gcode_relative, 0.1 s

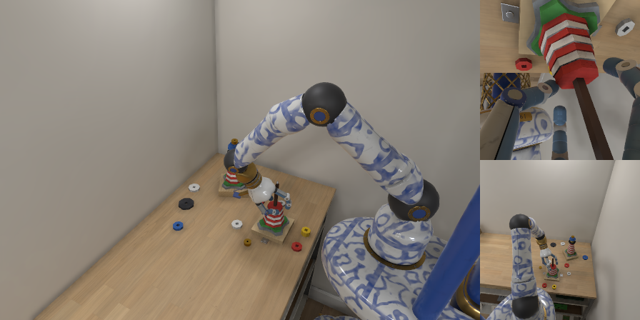R 415 43 117, -36 -44 -82, 7 -89 45, 56, tips 0 -10 147, 56 31 147, -29 17 147. Base. Camera 2 738 843, 53 -64 -56, -76 -65 2

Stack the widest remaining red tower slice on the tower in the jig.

G91 G1 X0.0 Y0.0 Z0.0 A0.0 B0.0 C0.0 S59.5
M100 (thumb) 0.0 1.6 -0.9
